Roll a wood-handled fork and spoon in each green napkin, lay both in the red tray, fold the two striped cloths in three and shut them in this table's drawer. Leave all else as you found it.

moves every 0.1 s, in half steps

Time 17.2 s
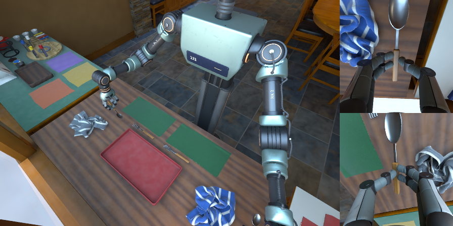C551 R410708430500600500421500438000t500492644i512509645m488509645e461657491 L580709256500600500579500439009t500513644i512487646m488487646e601641332

R501458502e501460494 L501456502e496456498
R500458503e501460494 L501458502t500489495e496456498
R500458503e501460494 L503458503e496456498
R501458502e501460494 L501458502e496456498
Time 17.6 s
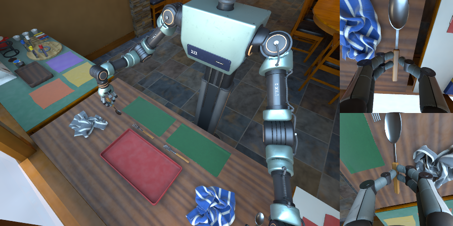C551 R409701430500600500421500438000t500492644i512508645m488508645e461649491 L580701256500600500579500439009t500513644i512487646m488487646e601633332

R501458502e501460494 L501456502e496456498
R501456502e501460494 L500456503e496456498
R501456502e501460494 L501456504e496456498
R503458503e501460494 L501458504e496456498
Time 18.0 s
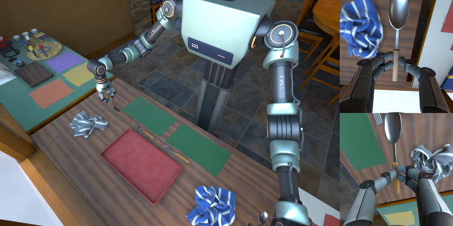C551 R409691430500600500421500438000t500491644i512508645m488508645e461640491 L580692256500600500579500439009t500513644i512487646m488487646e601624332

R503458503e501460494 L503456503e496456498
R501456502e501460494 L501456502e496454498
R501456502e502460493 L501456502e496454498
R501464502e504462492 L503464503e493454498
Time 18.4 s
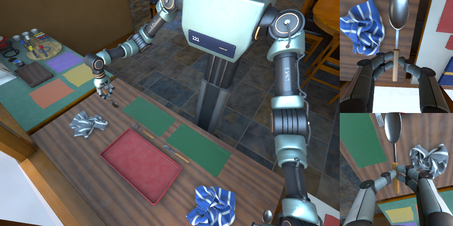C551 R409683430500600500421500438000t500491644i512508645m488508645e461632491 L580683255500600500579500439009t500513644i512487646m488487646e601615332

R503476503e505470491 L503474503e492460499
R501488502 L500486503e493476498
L500494503
hold
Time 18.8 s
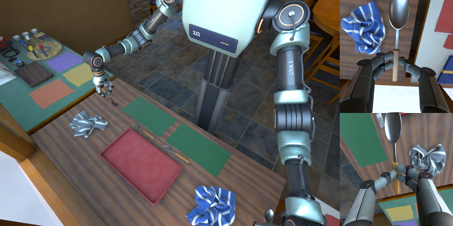C551 R410680430500600500421500438000t500491644i512508645m488508645e462627491 L580680256500600500579500438009t500513644i512487646m488487646e600611332

hold
hold
R519514508 L500510528500492500500
R534532511500498500500 L495524555500482500500
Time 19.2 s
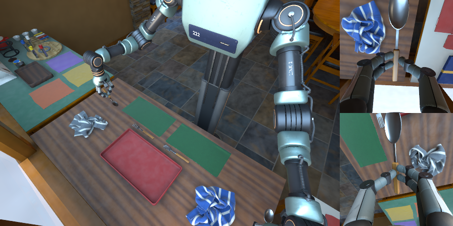C551 R410680430500600500421500438000t500491644i512508645m488508645e463628491 L580680256500600500579500439009t500513644i512487646m488487646e601612333

R544540513500496500500 L492532570500476500500
R543536512500496500500 L491526569500476500500
R543538512500496500500 L490528567500476500500
R540540509500496500500 L489530566500476500500
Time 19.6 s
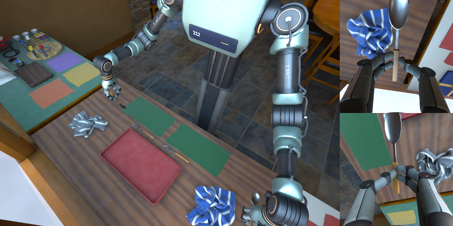C551 R419689433500600500423500436000t500491644i512508645m488508645e469631495 L578687271500600500589500455009t500513644i512487646m488487646e609624344

R539538510500496500500 L487530564500476500500
R537534508500496500500 L487528564500476500500
R539534510500496500500 L490528564501476502500
R539534510 L490526564501476502500
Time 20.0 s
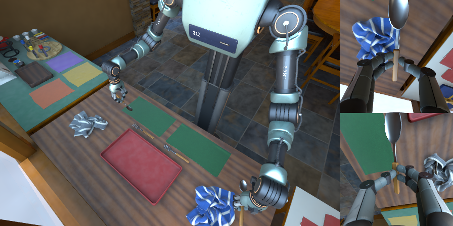C551 R427697434500600500425500434000t500491644i512508645m488508645e476634497 L575694284500600499596500471009t500513644i512487646m488487646e614631354

R537532511500496500500 L489526566500476500500
R536530510 L487526564500478500500
R535530508500496500500 L489526566500476500500
R535528508500496500500 L487526564501476502500
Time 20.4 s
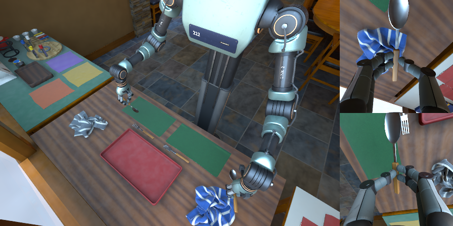C551 R434704436500600500426500432000t500491644i512508645m488508645e483637498 L573700297500600499599500487009t500513644i512487646m488487646e616636364

R533526509500496500500 L487524564501476502500
R533524509500496500500 L489524566500476500500
R532522508500496500500 L489524566500476500500
R532520508500496500500 L487524564500478500500
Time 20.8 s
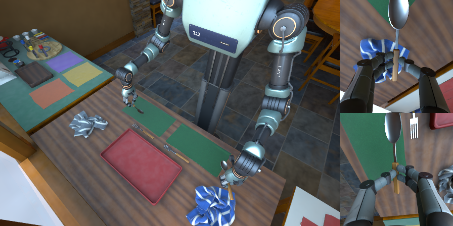C551 R441710437500600500429500430000t500491644i512508645m488508645e489638499 L570705310500600499600500504009t500513644i512487646m488487646e617640374

R530520509 L484522567502476499500
R530520509500496500500 L485522568500476500500
R532518508 L484520572500476500500
R533516509500496500500 L483520578500476500500
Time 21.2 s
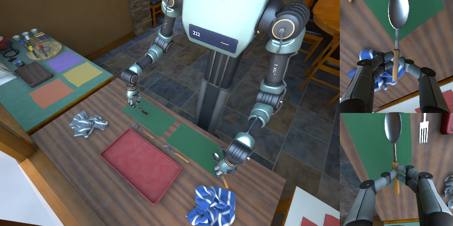C551 R447714439500600501430500428000t500491644i512508645m488508645e494639500 L567710324500600500598500521009t500513644i512487646m488487646e616643386

R532514508 L480520580500476500500
R532512508500496500500 L480520583500476500500
R532512508 L478518582500476500500
R532512508500496500500 L478518582500476500500
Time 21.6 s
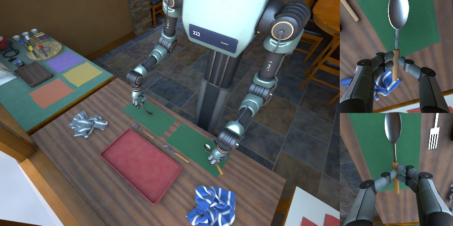C551 R453717440500600501432501427000t500491644i512508645m488508645e500640501 L563714338501600500593499536009t500513644i512487646m488487646e612645402

R532512508 L480518580501476502500
R531510506498498501500 L481518579501476502500t500488494i500508497m500508497
R528510506500496500500 L483518575500476500500
R526510507500496500500 L485516561500478500500
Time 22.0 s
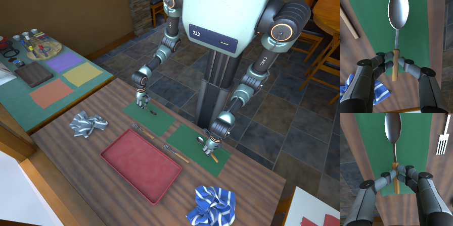C551 R459720442500600501434500425000t500491644i512508645m488508645e506640502 L558718356500600500584500554009t500512644i512487646m488487646e606643418

R522510505 L492508535
R521510504500498500500 L497504512500496500500t500498500i500505499m500505499
R514506502500498500500 L501500502t500508506i500497503m500498503
Lt500506506i500499503m500499503
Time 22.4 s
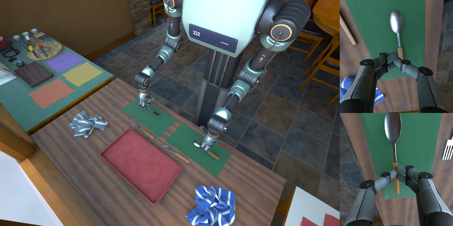C551 R463722443500600500435500424000t500491644i512508645m488508645e509640502 L557720361500600500581500558000t500504641i512493644m488493645e604642422

Lt500504504i500500502m500501502
Lt500498502i500503501m500504501
Lt500499500i500501500m500502500
Lt500493497i500505498m500505498
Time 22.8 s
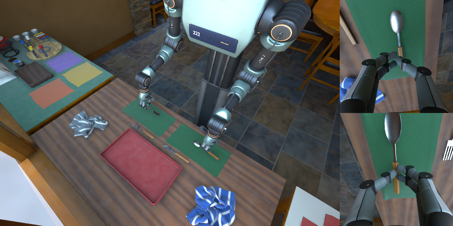C551 R463722443500600500435500424000t500491644i512508645m488508645e510640502 L557720361500600500581500558000t500507646i512493647m488495647e604642422

R503500500 Lt500488494i500509496m500509495
R506512501500498500500 Lt500488494i500510496m500510495
R510526500500496500500 Lt500495498i500505498m500505498
R510530500500496500500 Lt500500501i500500501m500501500
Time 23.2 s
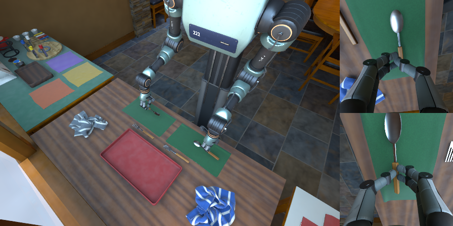C551 R464725443500600500436500423000t500491644i512508645m488508645e510640501 L557720361500600500581500558000t500503644i512497645m488497645e604642422

R508526501500496500500
R506522501 Lt500499500i500501500
R503518500
R501512502
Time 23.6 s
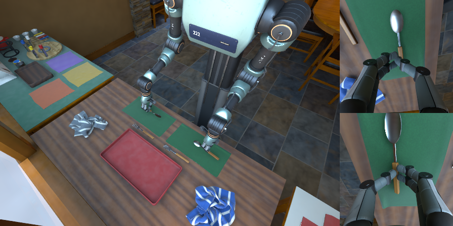C551 R465730443500600500437500422000t500491644i512508645m488508645e511641499 L557720361500600500581500558000t500505645i512495646m488496646e604642422

R501508502m500494497
Rt500504497i500498498m500498498
Rt500494500i500507500m500507500
Rt500486501i500514501m500514501
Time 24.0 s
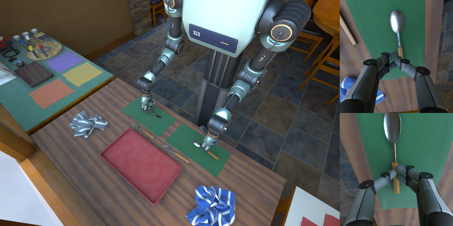C551 R465731443500600500437500422001t500491644i512509645m488509645e511641499 L557720361500600500581500558000t500505645i512496646m488496646e604642422

Rt500484502i500515502m500515502
Rt500489501i500510501m500510501
hold
Rt500499500
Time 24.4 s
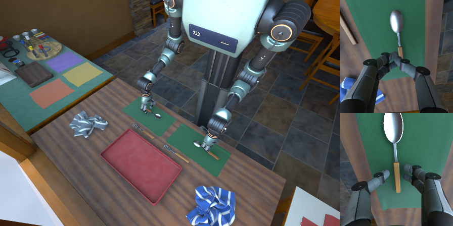C551 R465731443500600500437500422030t500476645i512523646m488523646e511641499 L557720361500600500581500558000t500505645i512496646m488496646e604642422

hold
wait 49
R501484494498490501500t500498500i500502500m500502500
R500468490498480501500t500497500i500503500m500503500
R500458487500476500500t500497500
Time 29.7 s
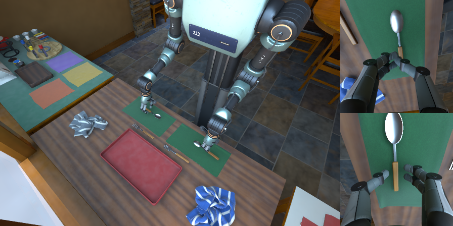C551 R465728441500600500443499418033t500474645i512524646m488525646e511641499 L557720361501600500581500558000t500505645i512496646m488496646e604642422

R500458487500476500500t500496500i500504500m500503500
R500460487500476500500
R501464489500478500500i500502500m500502500
R499476493500486500500
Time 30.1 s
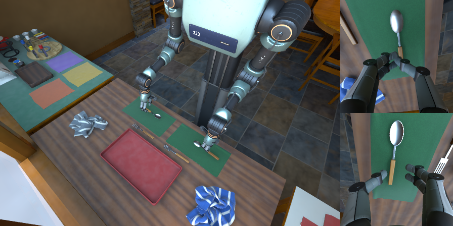C551 R464720439500600500457500410040t500471646i512528646m488527646e511641500 L557720361500600500581500558000t500505645i512495646m488496646e604642422

hold
hold
hold
hold
R502498499
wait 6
Lt500499500i500501500m500501500
Lt500512505i500488504m500488504
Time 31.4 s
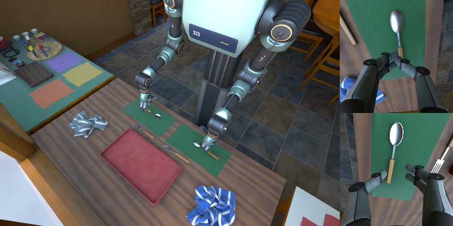C551 R464719438500600500459500409040t500471646i512528646m488528646e511641500 L557720361500600500581500558000t500505645i512495647m488496646e604642422

Lt500533508i500469506m500470507
Lt500554504i500447504m500447504
Lt500554498i500448499m500445498
Lt500536495m500464496
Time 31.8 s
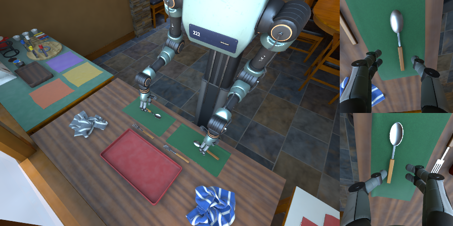C551 R464719438500600500459500409040t500471646i512528646m488528646e511641500 L557720361500600500581500558086t500553652i512450653m488450653e604642422

Lt500521494i500476494m500476494
Lt500511496
Lt500508497i500492497
hold
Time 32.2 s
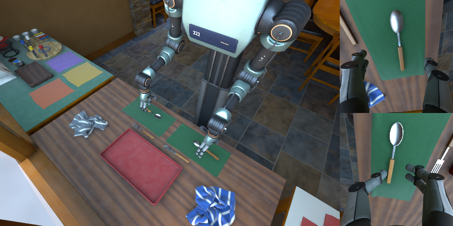C551 R464719438500600500459500409040t500471646i512528646m488528646e511641500 L557720361500600500581500558126t500574646i512427647m488427647e604642422

Ri500501500m500501500
Rt500491503i500509503m500509503 Lt500500499
Rt500478504i500524504m500524504 Lt500499500
Rt500465502i500538501m500538501
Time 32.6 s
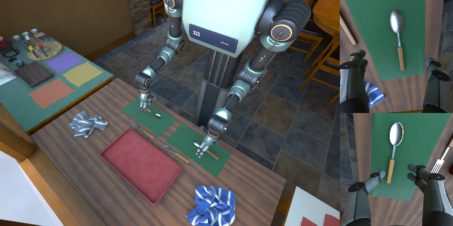C551 R464719438500600500459500409058t500462648i512537649m488537649e511641500 L557720361500600500581500558126t500575645i512426647m488427647e604642422

Rt500464497i500536497m500537497
Rt500475496i500525496
Rt500487497i500512497
Rt500494499
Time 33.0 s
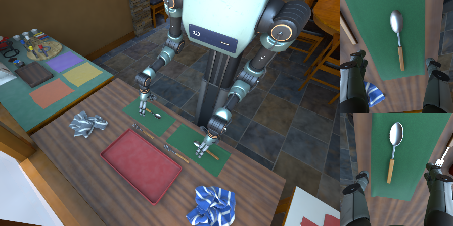C551 R464719438500600500459500409126t500428646i512572647m488572647e511641500 L557720361500600500581500558126t500575645i512426647m488427647e604642422

hold
hold
R501500492500484500500t500502500i500499500m500499500 Lt500498501i500501500
R500502484500470500500t500505501i500496501m500496501 L498500501t500495502i500504501m500503501
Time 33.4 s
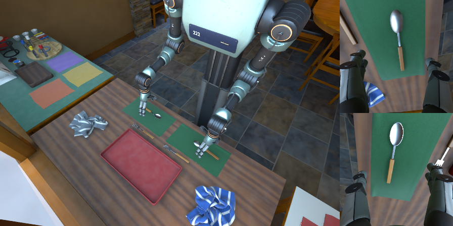C551 R464719438500600500463500407126t500425646i512574647m488573646e511641499 L557720361500600500581500558126t500575645i512426647m488427647e604642422

R500500487500476500500t500503500i500498500m500498500 Lt500497500i500503500m500502500
Rt500504501i500497501m500497501 Lt500496501i500503501m500503501
Rt500499499i500500499m500500499 Lt500492502i500506502m500506502
Rt500499499m500501500 Lt500499500i500501500m500500499
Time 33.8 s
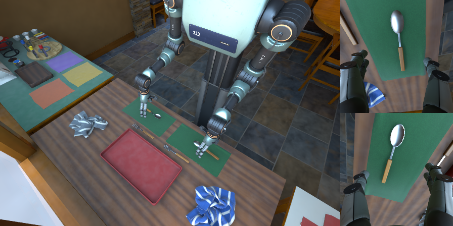C551 R464720436500600500473500404124t500429647i512570647m488570647e511642497 L556720361500600500581500558122t500569647i512431648m488430648e603642422

R502498499500496500500t500501499i500498499m500498499 L503498500t500496501i500503501m500502501
R501500492500484500500t500503501i500498501m500497501 Lt500505498i500496498m500497498
R502500483500470500500t500503500i500497500m500497500
R501500479500462500500t500502500
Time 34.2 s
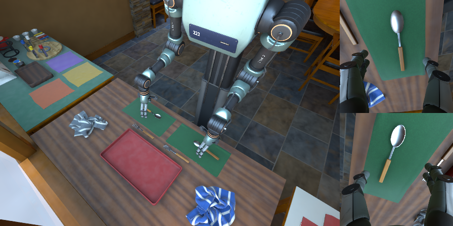C551 R464720434500600500484500401121t500431646i512569647m488568647e512642495 L556720361500600500581500558123t500570646i512430647m488430647e604642422

R501500479500460500500t500505501i500495501m500496501 Lt500502499
R499500480500460500500t500503500i500496500m500496500
R501502482500462500500i500496500
R501500479500460500500t500502499i500497499m500497499
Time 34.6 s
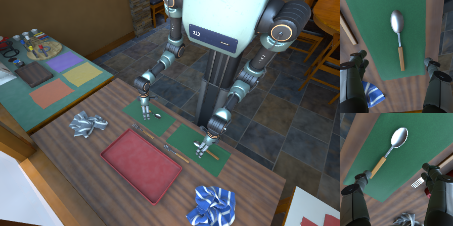C551 R464720430500600500512500401112t500435646i512563647m488564647e512644491 L556720361500600500581500558126t500572645i512428646m488429647e604642422

R499500480500460500500t500502499i500497499m500497499
R499500480500462500500t500503499i500496499m500496499
R501500479498462501500t500507500i500495500m500495500
R501500479498462501500t500503500i500495500m500495500
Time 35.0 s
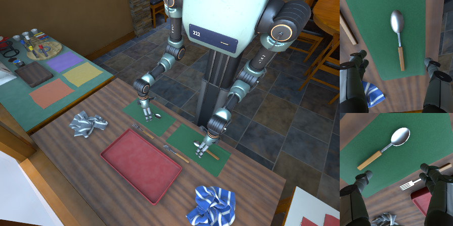C551 R464721425500600500539500408103t500439646i512559646m488559646e512644486 L556720361501600500581500558126t500572645i512428646m488429647e604642422

R501500482500460500500t500506500i500494500m500494500
R501500482500460500500t500502500i500494500m500495500
R501500479500460500500t500506500i500494500m500494500
R499500480500460500500t500504500i500499500m500499500
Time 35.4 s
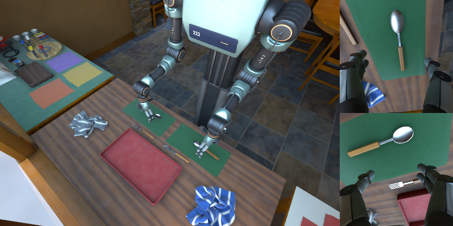C551 R464721421500600500564499423092t500443646i512552646m488553646e512645482 L556720361500600500581500558126t500572645i512428646m488429647e604642422

R499500480500462500500t500503500i500496500m500496500
R499500480500462500500t500500499i500496500m500496500
R501500479498460501500t500507500i500494500m500494500
R499500480498460501500t500509499i500494500m500494500
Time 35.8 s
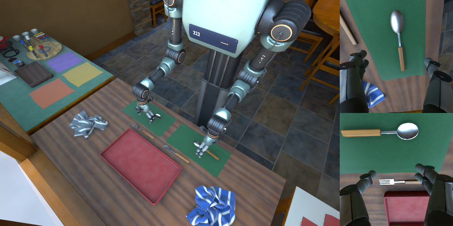C551 R463721417500600500583499444084t500447645i512548646m488549646e512645477 L556720361500600500581500558126t500572645i512428646m488429647e604642422

R501500482500462500500t500508500i500494498m500494499
R501500482501460502500t500507496i500495496m500495497
R501500479500460500500t500504497i500494493m500494493
R502502480500460500500t500506493i500496494m500495493
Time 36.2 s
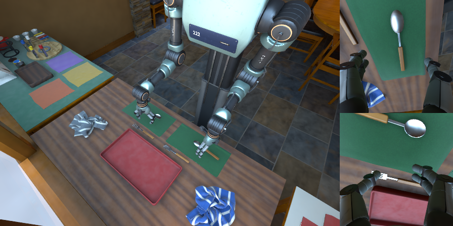C551 R463722413500600500594500466068t500457643i512541644m488542644e511646473 L556720361500600500581500558126t500572645i512428646m488429647e604642422

R499500480500460500500t500505492i500496493m500495493
R499500480498460501500i500497494m500496494
R501500482500462500500t500503495i500496493m500495493
R501500479500462500500i500496495
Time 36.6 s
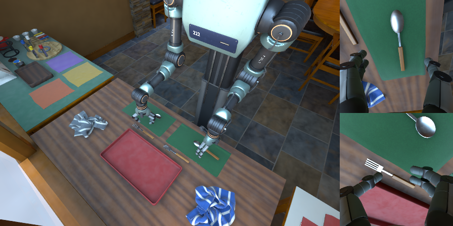C551 R463722408500600500600500497054t500463635i512535634m488534635e511645469 L556720361500600500581500558126t500572645i512428646m488429647e604642422

R499500480500460500500t500504496i500495496m500496496
R501500482498460501500t500502497m500497498
R501498482498460501500t500506497i500496499m500496499
R502500480500462500500t500503498i500496500m500496499
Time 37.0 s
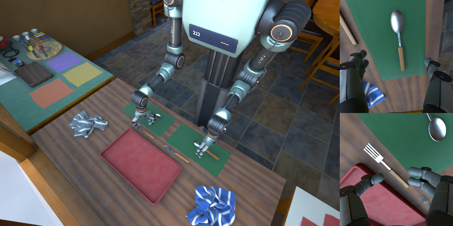C551 R462723404500600500597500526046t500467630i512530630m488530631e510645465 L556720361500600500581500558126t500572645i512428646m488429647e604642422

R499500480500462500500t500507499i500495500m500495500
R499500480500460500500t500502500i500495500m500495500
R501500482500460500500t500506500i500495500m500495500
R499500480500460500500i500495500m500495500
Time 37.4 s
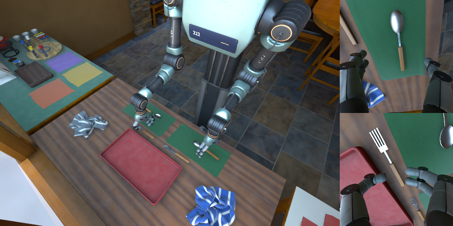C551 R462723400500600500586500552035t500472630i512524630m488525631e509645461 L556720361500600500581500558126t500572645i512428646m488429647e604642422

R499500480498464501500
R501500489498476501500t500503500
R502498496t500501500i500500501m500499500
Rt500500499i500498499m500498499
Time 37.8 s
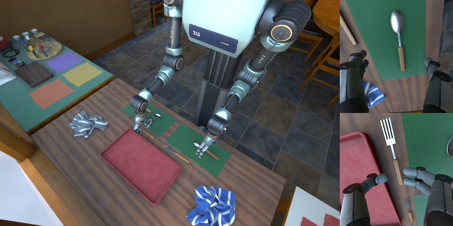C551 R462723397500600500575500566028t500476630i512521631m488521630e508644458 L556720361500600500581500558126t500572645i512428646m488429647e604642422

Rt500501500i500499500m500499500
Rt500502499i500498499m500498499
Rt500501500i500501500m500501500
Rt500499503i500503503m500503503
Rt500491509i500514511m500514511
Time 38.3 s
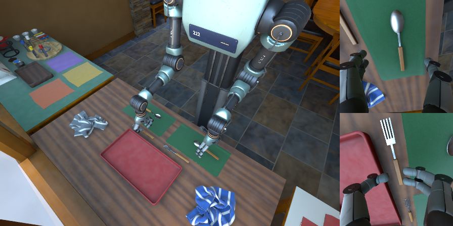C551 R462723397500600499575500566028t500477631i512522632m488522632e508644458 L556720361500600500581500558126t500572645i512428646m488429647e604642422

Rt500469518i500533518m500533518
Rt500456514i500541514m500541514
Rt500459507i500536506m500536506
hold
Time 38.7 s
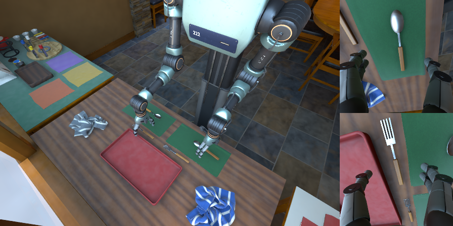C551 R462723397500600499575500566116t500431647i512565648m488565648e508644458 L556720361500600500581500558126t500572645i512428646m488429647e604642422

Rt500489498i500511499m500510499
Ri500507499m500507499
Rt500498499i500504499
Rt500502501i500499500m500499500
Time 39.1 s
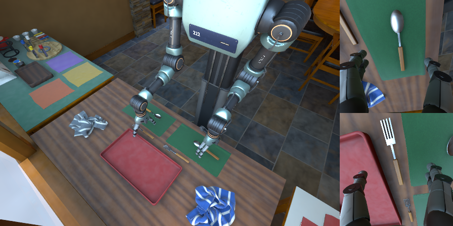C551 R462723397500600500575500566126t500426646i512574647m488574647e508644458 L556720361500600500581500558126t500572645i512428646m488429647e604642422

R501498502502500499500t500506502i500495501m500494501
Rt500505500i500496500m500496500
Ri500497499m500497499
Rt500501499i500498499m500498499
